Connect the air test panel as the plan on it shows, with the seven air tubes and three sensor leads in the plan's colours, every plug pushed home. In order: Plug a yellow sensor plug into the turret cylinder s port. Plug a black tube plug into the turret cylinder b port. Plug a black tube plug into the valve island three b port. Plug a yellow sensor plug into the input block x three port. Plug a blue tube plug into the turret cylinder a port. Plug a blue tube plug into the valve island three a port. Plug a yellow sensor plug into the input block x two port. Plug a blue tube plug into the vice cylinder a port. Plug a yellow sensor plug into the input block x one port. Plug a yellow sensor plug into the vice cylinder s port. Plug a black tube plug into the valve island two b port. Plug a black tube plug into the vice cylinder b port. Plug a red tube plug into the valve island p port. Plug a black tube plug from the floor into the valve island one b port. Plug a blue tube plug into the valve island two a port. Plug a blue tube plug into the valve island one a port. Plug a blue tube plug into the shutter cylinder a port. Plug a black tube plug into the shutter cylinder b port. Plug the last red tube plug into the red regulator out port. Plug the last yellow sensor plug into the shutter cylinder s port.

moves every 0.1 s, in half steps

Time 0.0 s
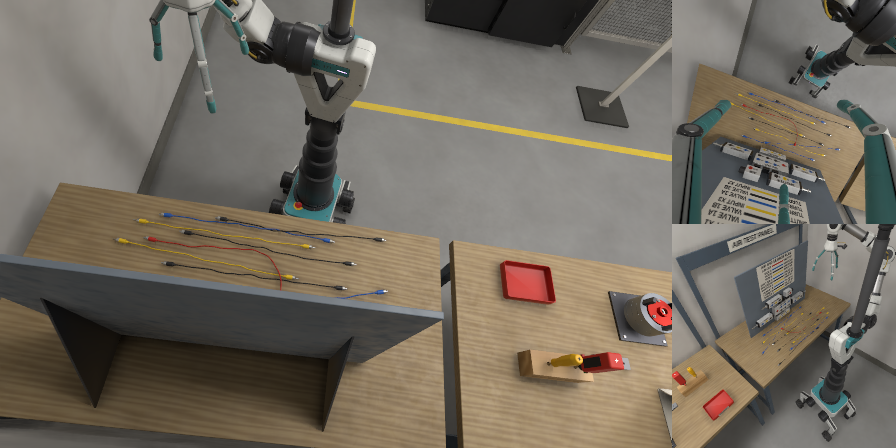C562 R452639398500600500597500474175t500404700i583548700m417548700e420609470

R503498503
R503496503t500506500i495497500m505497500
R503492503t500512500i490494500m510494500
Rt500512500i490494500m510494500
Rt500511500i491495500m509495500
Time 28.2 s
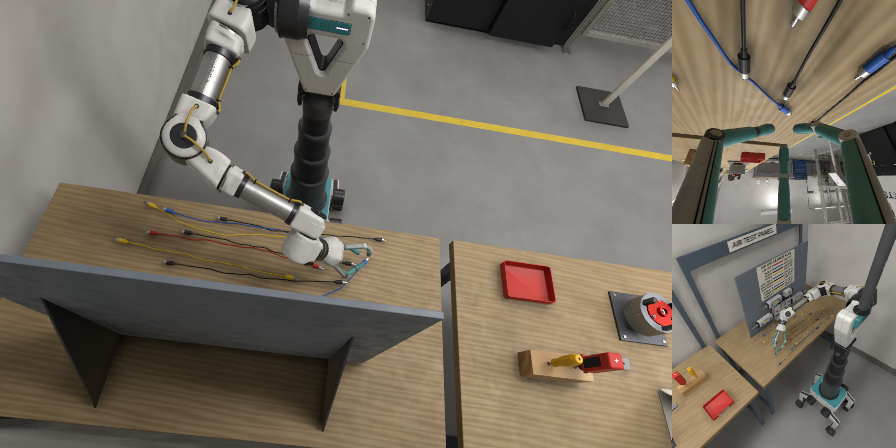C562 R557774357571568519510463593032t500477699i519511699m481511699e437685390

R518516503
R507508502
hold
hold
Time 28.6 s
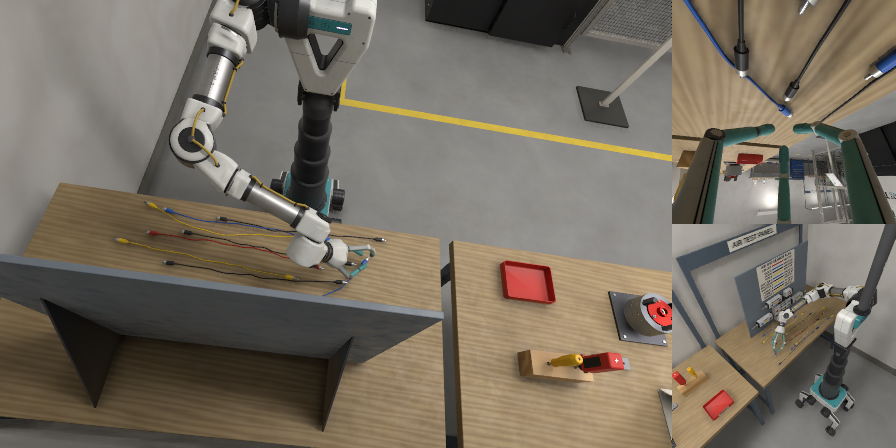C562 R559776358570568520509463593032t500477699i519511699m481511699e440687390

hold
R502500501
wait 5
R502498501
R502498499
hold
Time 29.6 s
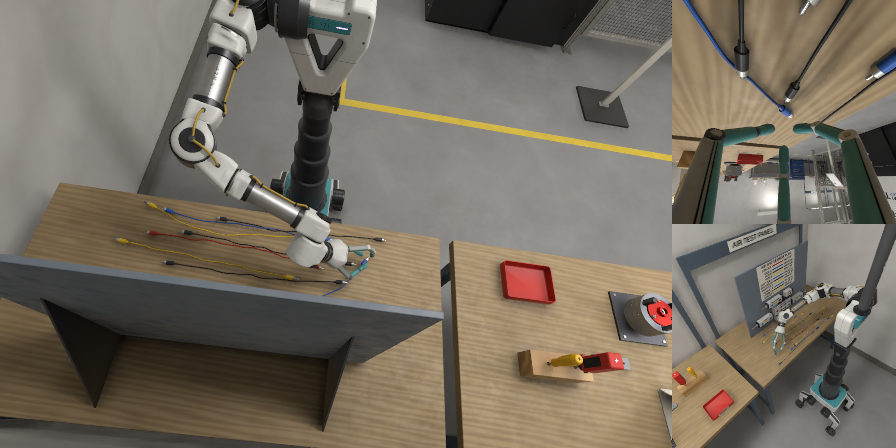C562 R559776357570568520509463593032t500477699i519511699m481511699e440687390

hold
hold
R505512503500504500500
R510528506500506500500
R512546507500508500500
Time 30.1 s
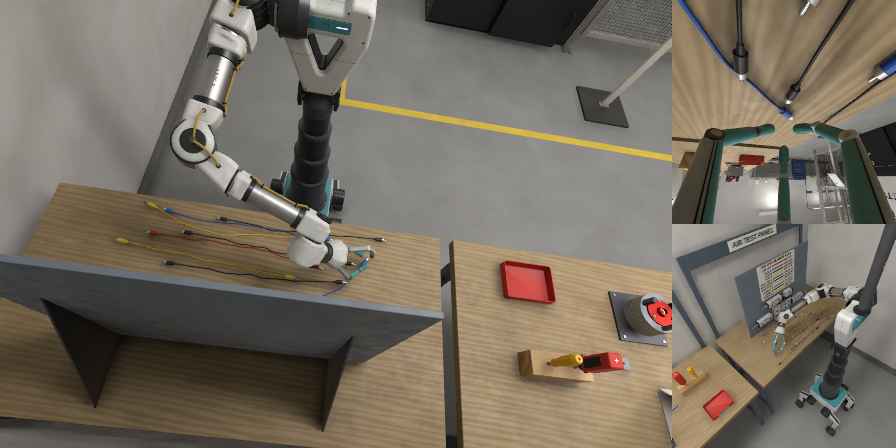C562 R560778357571568519510463592032t500477699i519511699m481511699e440688390

R512552507498508501500
R507546504e514524506
R505534503
R502518501
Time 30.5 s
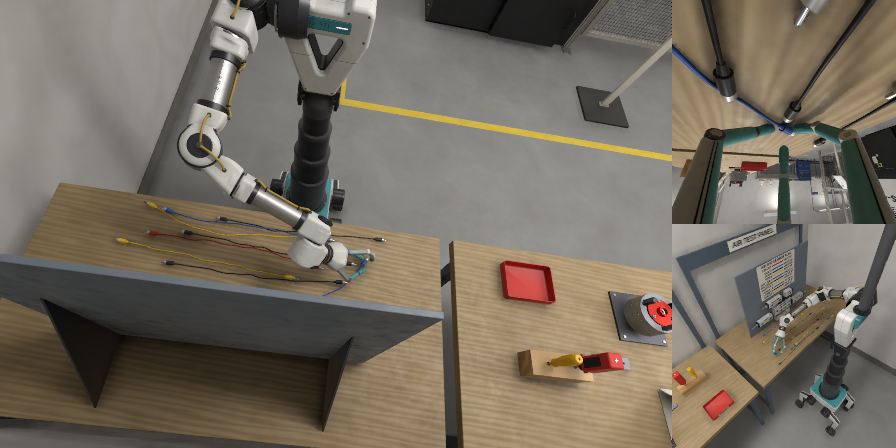C562 R561786357572568516513464592031t500478699i519511699m481511699e443692391

hold
R502508506t500498501
Rt500497501
R502508506i502498500
Rt500496502i502498501
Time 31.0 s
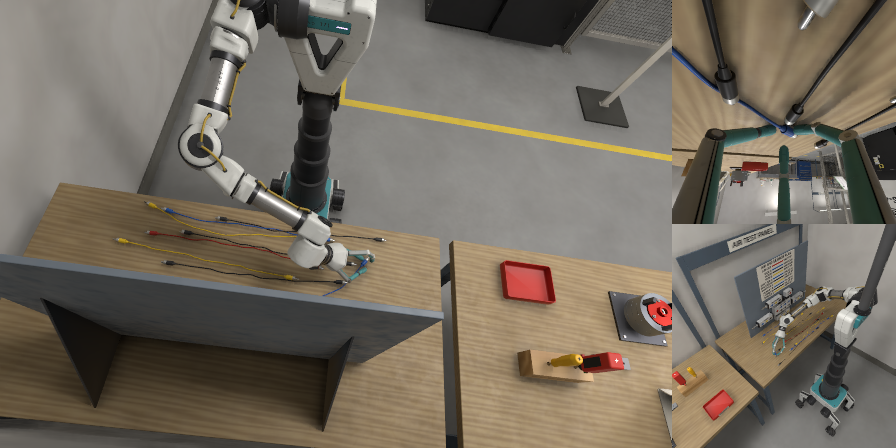C562 R561786357572568516513464592030t500480699i518512699m481511699e443693392

hold
Rt500495502i503498501
hold
Rt500494502i503497501
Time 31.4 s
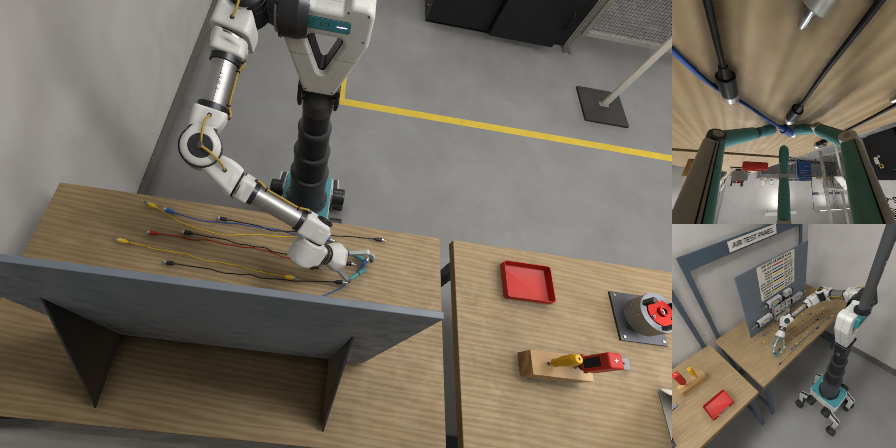C562 R561786357572568516513465593030t500480699i518512699m481511699e443693392

Ri504497501
Rt500493502
hold
Rt500493501
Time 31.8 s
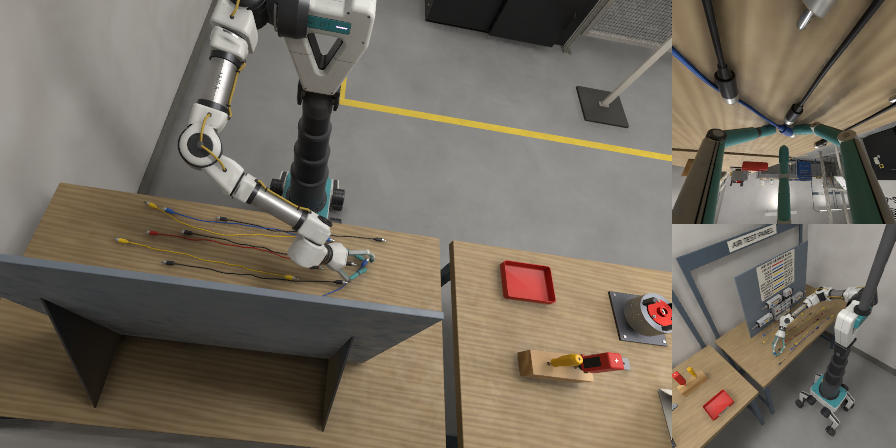C562 R561786357572568516513464592030t500479699i518512700m481511699e443693392

Rt500492502i505497500
hold
Rt500492502
Ri505498501
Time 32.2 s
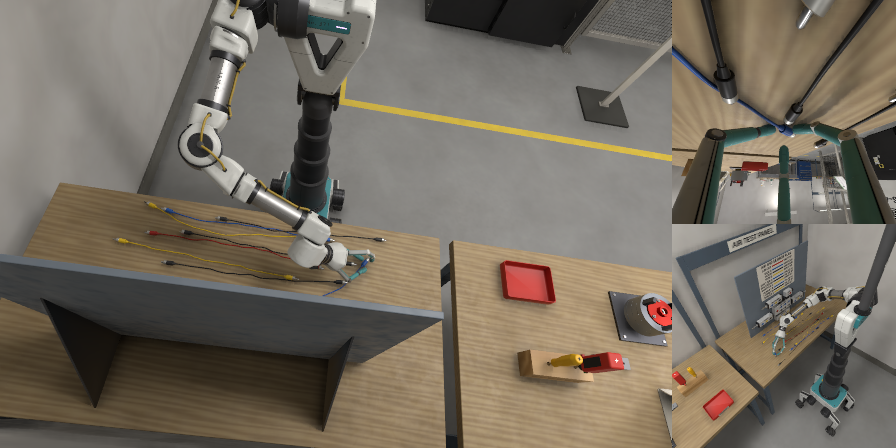C562 R561786357572568516513464592030t500479699i518511699m481511699e443693392

Ri506498501
Rt500491502
hold
hold
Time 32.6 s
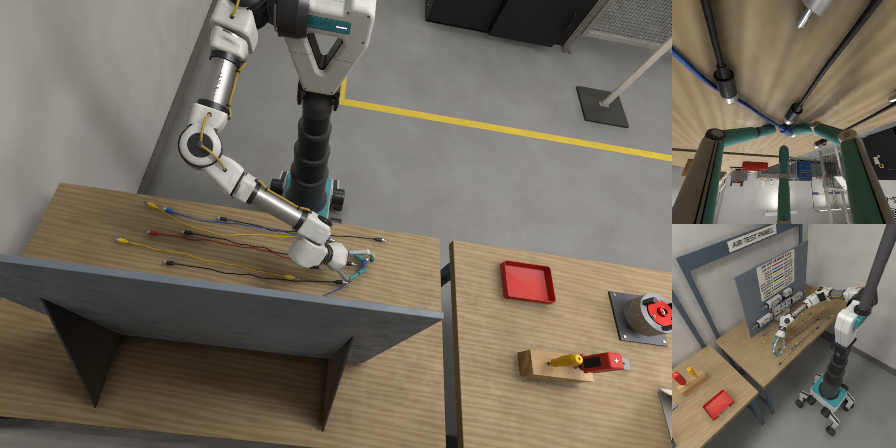C562 R561786357572568516513464592030t500479699i518511699m481511699e443693392

Rt500498501i499499500m502499500
Rt500512499i483490494m506497500
hold
Rt500509499
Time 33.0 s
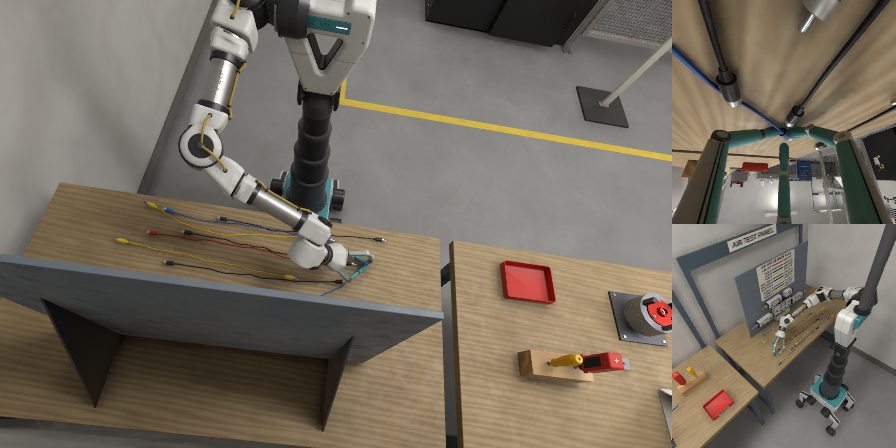C562 R561787357572568516514464592013t500487698i507506696m486509699e443693392

Rt500502500i496495498m501499500
Ri498495499
Rt500501500
Ri499495499
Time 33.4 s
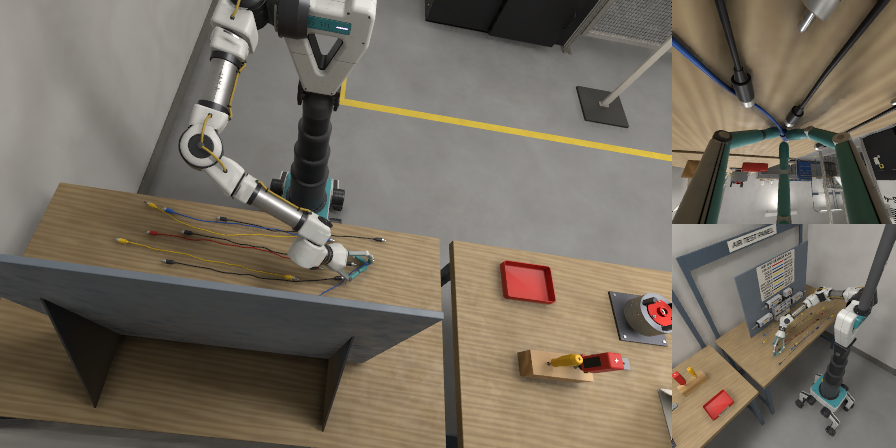C562 R561787357572568516514464592012t500488699i506506696m486508699e443693392

Rt500503500
Rt500504500
Ri499496499
Rt500503500
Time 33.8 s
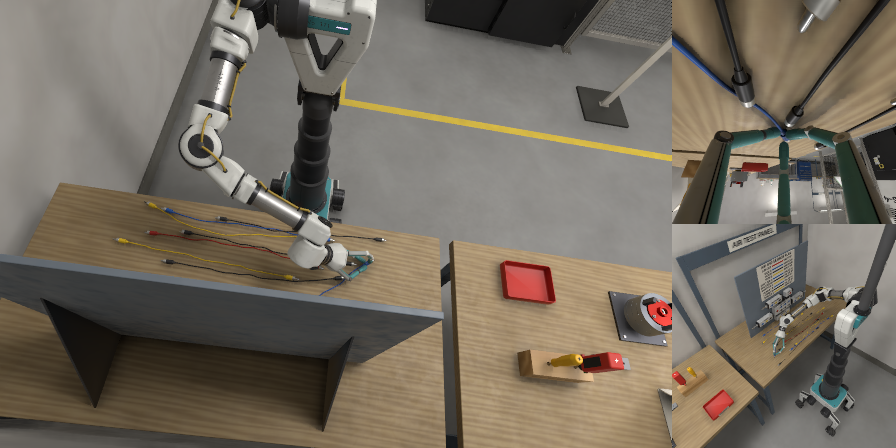C562 R561787357572568516514464592011t500488699i507506696m486508699e443693392

hold
Rt500502500
hold
Rt500501500
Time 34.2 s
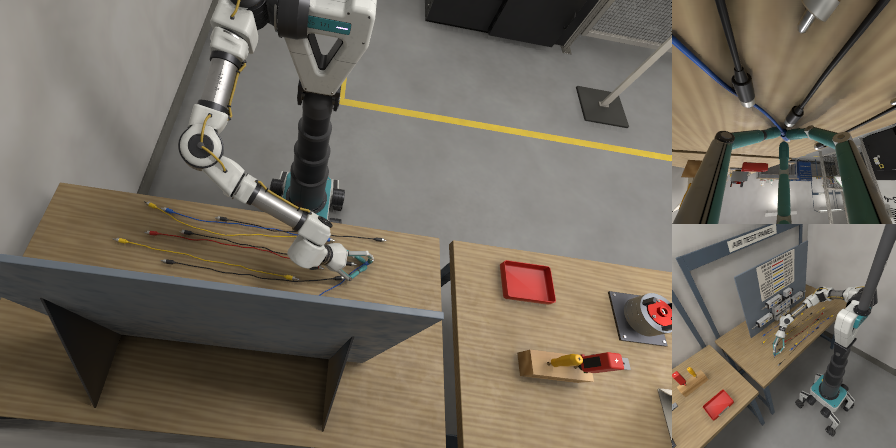C562 R561787357572568516514464592011t500488700i507506696m486508699e443693392

Ri499496499
Ri498496499
Ri496496498
R502502506i494496498
R504498505t500500501
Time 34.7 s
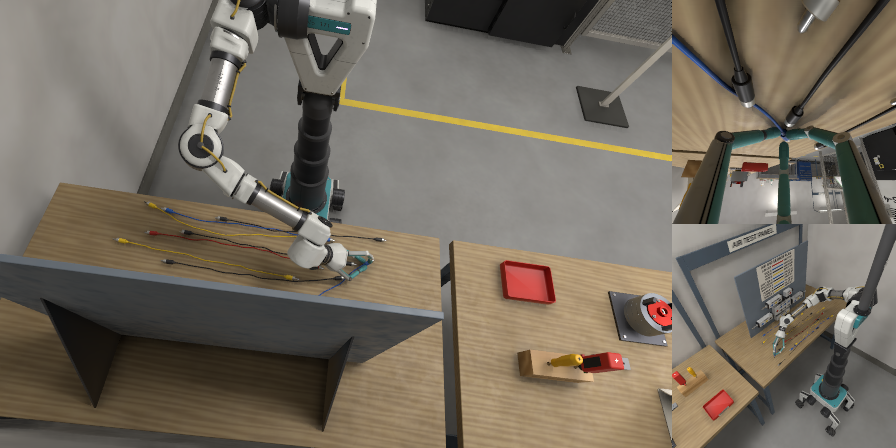C562 R561787357572568516514464592011t500488700i507506696m486508699e443693392

R507486502502502501500
R512474497502506501500t500501500
R525470478500518500500t500505499i495495498
R537476462500530500500t500506499
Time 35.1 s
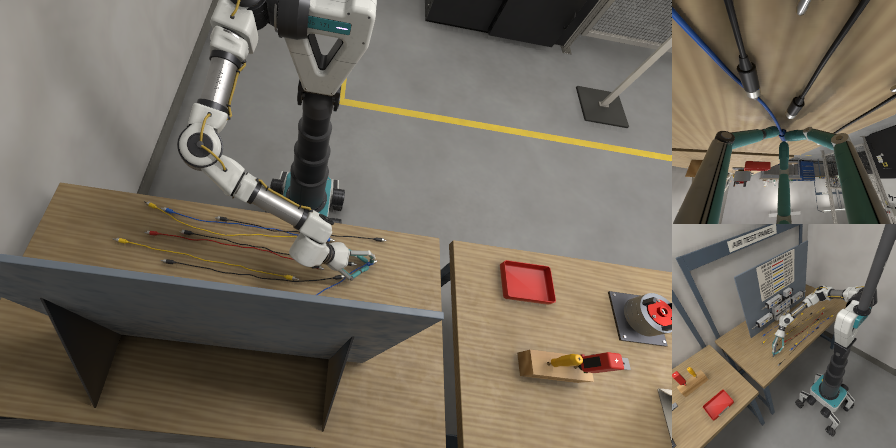C562 R563784356572568514517463591011t500486701i504506695m486508699e443691391

R552482450500538500500i495495498e537456475
R561488445500542500500t500506499i496494498
R561488450498540501500t500506499
R556492461498532501500t500507499i497493498e568448475
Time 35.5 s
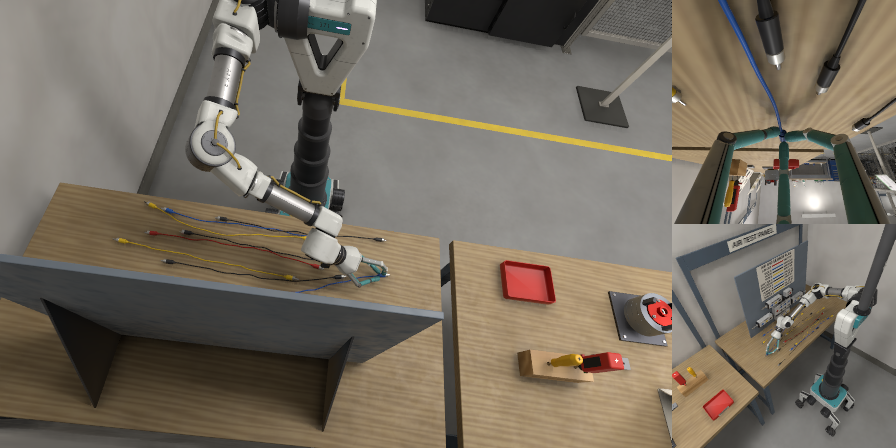C562 R572782345573569497538464585007t500490701i502504695m486508699e452682385

R553492473499526498500e537506498
R556496476501526498500e516568520
R572498469499532498500
R590500460499538498500
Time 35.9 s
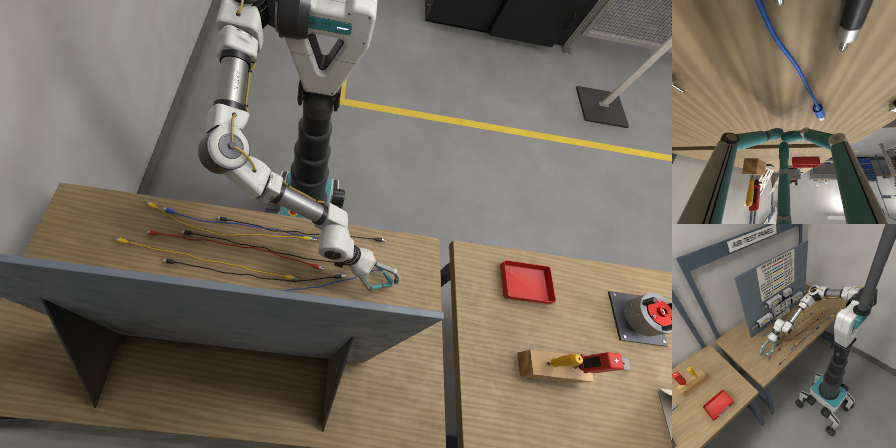C562 R582781339572568486551463578004t500492701i501502694m486508699e458687387

R592510459498538501500
R581518464498534501500
R554524476498522501500
R528526488
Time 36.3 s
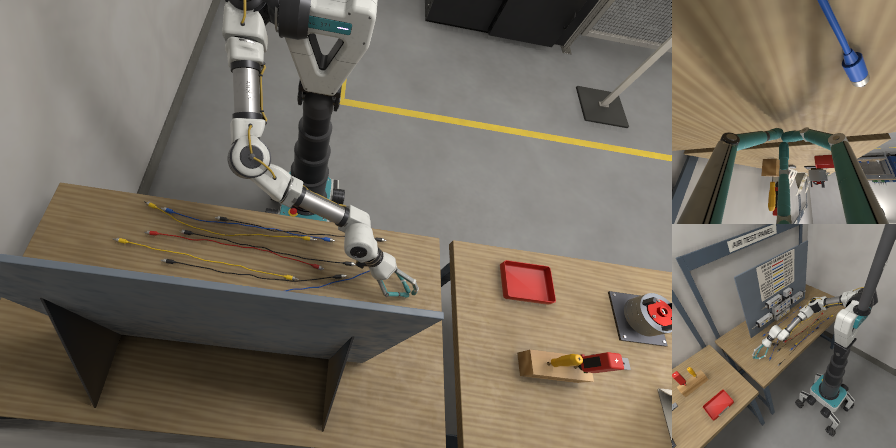C562 R596784332567569472565464567004t500492701i501502694m486508699e471702394

R509518495
hold
R502502501499502498500
hold
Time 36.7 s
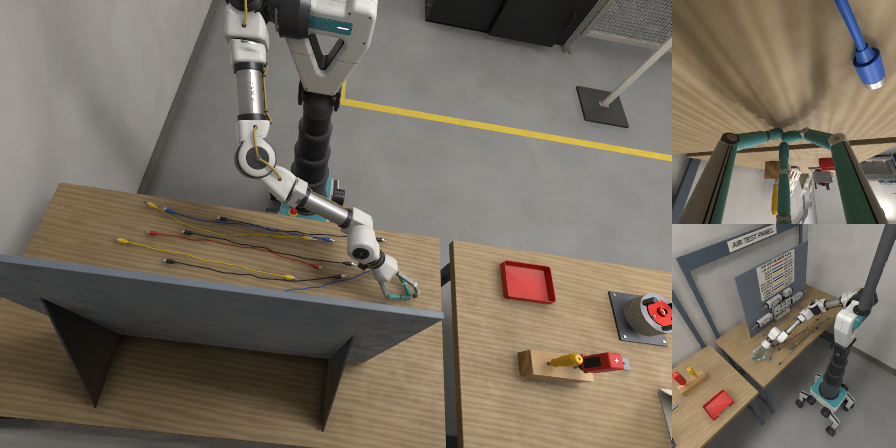C562 R596786331567568471566464566004t500492701i501502694m486508699e473705396

hold
hold
Rt500493498i512506505m501500500
Rt500488498i516508505m497502500
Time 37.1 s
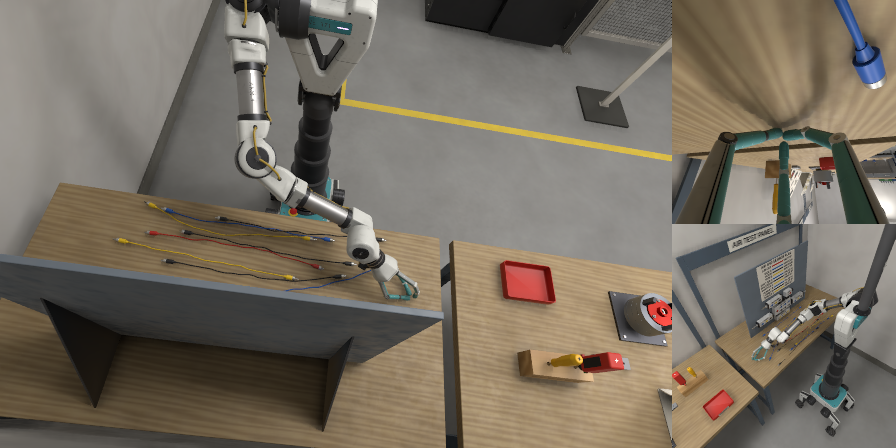C562 R597786331567568471566463566011t500488700i508505697m487508699e473705396

Rt500490499
hold
hold
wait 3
R501488502
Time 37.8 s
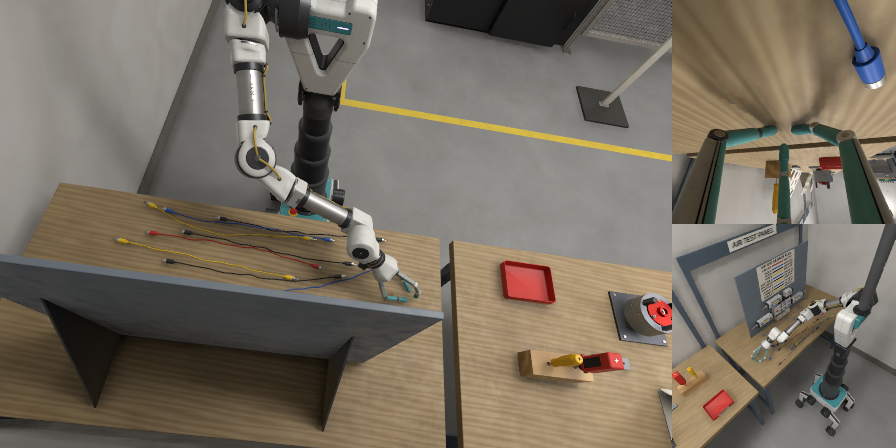C562 R597786331567568471566463566025t500482699i517510699m484510699e473705396

R501472502t500499500
R492458509500492500500
R475454522499480502500
R460454536499468502500
